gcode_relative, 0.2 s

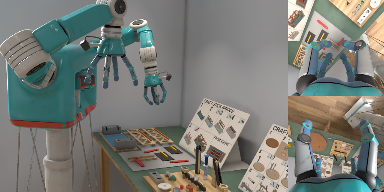R 309 -371 480, 0 0 -100, 0 100 0, 126, tips 0 -73 123, 72 0 123, 0 72 123, -72 0 123. L 395 186 313, 20 1 -98, 29 -96 5, 35, tips 0 26 123, 22 0 123, 0 -22 123, -22 0 123. Base. Camera 540 -1417 633, -12 98 -18, 99 13 2

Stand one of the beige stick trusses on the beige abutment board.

T2 G91 G1 X-5.2 Y38.5 Z-31.7 A-0.3 B-1.6 C2.6 S18.7
T2 M100 (thumb) 0.0 -6.2 0.4
T2 M100 (index) 3.9 0.0 1.3
T2 M100 (middle) 0.0 -3.9 1.3
T2 M100 (ring) -3.9 0.0 1.3
